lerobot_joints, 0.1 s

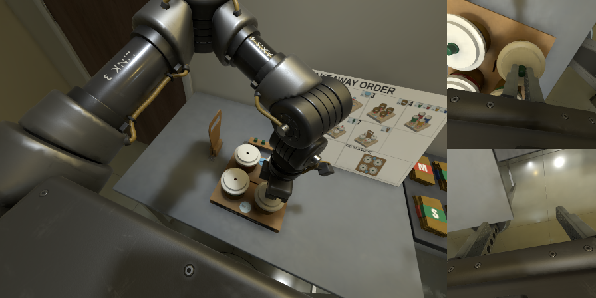R joints -1 131 -4 125 -60 30 132, 339 -506 1060, 0 0 -100, 0 -100 0, 110. L joints 109 -5 -104 119 -68 9 -53, 358 -12 921, 0 0 -100, -100 -8 0, 12. Torso joints 691. Base. Head 23 53. Camera 119 29 1379, 56 24 -80, 39 -92 0
{"right_j1.pos": -1.5, "right_j2.pos": 131.1, "right_j3.pos": -4.2, "right_j4.pos": 124.6, "right_j5.pos": -59.6, "right_j6.pos": 29.7, "right_j7.pos": 131.8, "right_grip.pos": 100, "left_j1.pos": 108.6, "left_j2.pos": -4.9, "left_j3.pos": -104.2, "left_j4.pos": 118.6, "left_j5.pos": -67.5, "left_j6.pos": 9.1, "left_j7.pos": -52.5, "left_grip.pos": 11, "t1.pos": 691.3, "forward.pos": 0.0, "left.pos": 0.0, "turn_left.pos": 0.0, "pan.pos": 22.9, "tilt.pos": 52.7}

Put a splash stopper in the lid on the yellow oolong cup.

{"right_j1.pos": -1.5, "right_j2.pos": 131.1, "right_j3.pos": -4.2, "right_j4.pos": 124.5, "right_j5.pos": -59.6, "right_j6.pos": 29.7, "right_j7.pos": 131.8, "right_grip.pos": 100, "left_j1.pos": 108.6, "left_j2.pos": -4.9, "left_j3.pos": -104.2, "left_j4.pos": 118.6, "left_j5.pos": -67.5, "left_j6.pos": 9.1, "left_j7.pos": -52.5, "left_grip.pos": 30, "t1.pos": 691.2, "forward.pos": 0.0, "left.pos": 0.0, "turn_left.pos": 0.0, "pan.pos": 22.8, "tilt.pos": 52.7}
